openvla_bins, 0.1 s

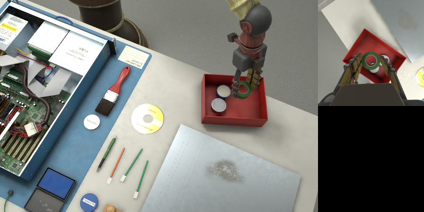R 286 -63 1030, 11 60 80, -83 50 -26, 60. Camera 1032, 2 -41 -91

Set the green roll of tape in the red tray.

132 131 134 128 128 128 108
